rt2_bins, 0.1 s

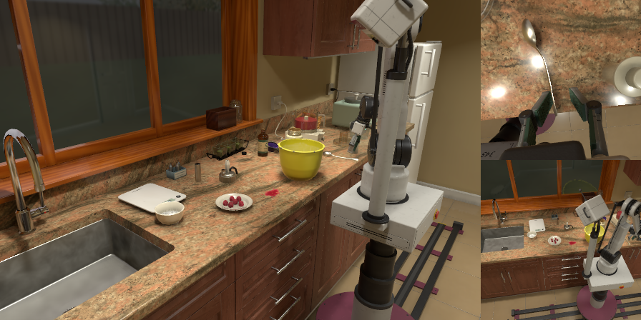R 314 -343 957, 24 2 -97, 6 -100 0, 30. Base. Camera -368 1321 1520, 61 -71 -34, -76 -65 0

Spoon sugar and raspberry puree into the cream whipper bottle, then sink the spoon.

0 128 129 128 128 128 129 194 128 128 128
